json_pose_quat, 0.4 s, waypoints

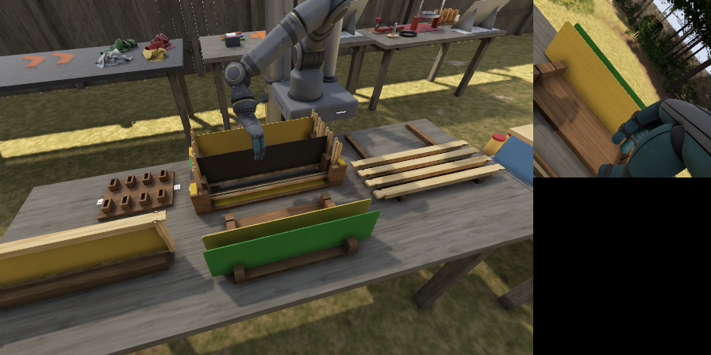R 419 -285 180, 13 -2 -99, 99 8 12, 24, tips 13 21 104, 17 58 105, 3 58 106. Base. Camera 971 -385 613, -71 16 -69, 25 97 -3
{"arm": {"position": [0.419, -0.285, 0.180], "rotation": [0.052, 0.679, 0.731, 0.037], "gripper": 0.024, "thumb": [0.013, 0.021, 0.104], "index": [0.017, 0.058, 0.105], "middle": [0.003, 0.058, 0.106]}, "base": [0.000, 0.000, 0.000]}

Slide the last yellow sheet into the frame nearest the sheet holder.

{"arm": {"position": [0.587, -0.263, 0.163], "rotation": [0.046, 0.701, 0.710, 0.044], "gripper": 0.025, "thumb": [0.013, 0.021, 0.105], "middle": [0.003, 0.059, 0.106]}}
